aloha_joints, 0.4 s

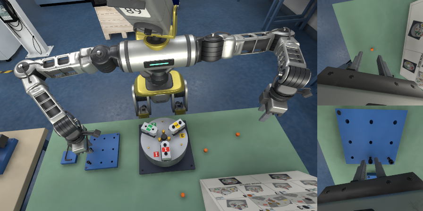R joints 64 89 -82 126 -101 76 -65, 304 -359 55, 0 0 -100, 97 24 0, 25. L joints 107 97 -97 126 -86 100 -82, 289 400 181, 0 0 -100, 93 -36 0, 42. Torso joints 392. Base. Camera 610 -21 757, -59 0 -81, 9 99 -6
[1.875, 1.702, -1.686, 2.200, -1.493, 1.749, -1.435, 0.38, 1.114, 1.546, -1.428, 2.205, -1.769, 1.328, -1.126, 0.23, 0.392, 0.000, 0.000, 0.000]

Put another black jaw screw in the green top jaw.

[1.875, 1.702, -1.686, 2.200, -1.493, 1.749, -1.435, 0.38, 1.107, 1.542, -1.433, 2.201, -1.778, 1.317, -1.126, 0.23, 0.393, 0.000, 0.000, 0.000]
